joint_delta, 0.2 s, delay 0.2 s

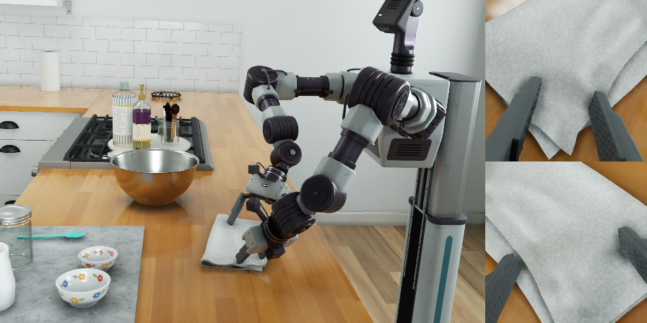R joints 93 -2 -114 106 -37 -41 -43, 489 186 931, 48 52 -71, 74 -67 1, 104. L joints -59 130 -9 91 31 34 -98, 506 367 926, 28 -64 -72, -91 -41 0, 48. Torso joints 742. Camera 681 1613 1510, -11 -96 -27, -99 10 5

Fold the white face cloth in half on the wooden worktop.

R499500500499498503501501 L600505450531481533515540
